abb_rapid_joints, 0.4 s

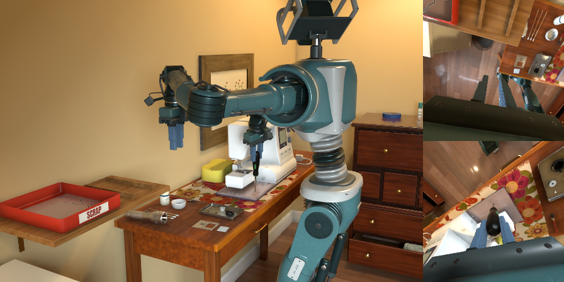R joints 68 44 -91 134 -120 103 110, 311 -180 946, 12 -24 -96, 37 91 -18, 25. L joints 91 77 -79 123 97 -99 46, 358 328 1095, 1 0 -100, 1 -100 1, 24. Torso joints 470. Base. Camera -365 1397 1382, 48 -85 -21, -87 -49 -2
T_ROB_R: MoveAbsJ [67.9,44.2,-90.6,134.3,-119.7,103.3,110.5], vmax, fine, tool0;
T_ROB_R: g_MoveTo 25.3;
T_ROB_L: MoveAbsJ [90.8,77.2,-79.0,122.6,96.5,-99.4,46.3], vmax, fine, tool0;
T_ROB_L: g_MoveTo 24.3;
Set_torso [469.6];
Set_base [0.0,0.0,0.0];

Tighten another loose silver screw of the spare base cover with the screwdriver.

T_ROB_R: MoveAbsJ [60.6,44.1,-83.1,133.7,-122.2,107.2,157.1], vmax, fine, tool0;
T_ROB_R: g_MoveTo 0.3;
T_ROB_L: MoveAbsJ [90.8,77.1,-79.0,122.5,96.5,-99.4,46.3], vmax, fine, tool0;
T_ROB_L: g_MoveTo 24.8;
Set_base [-0.2,-0.1,0.0];
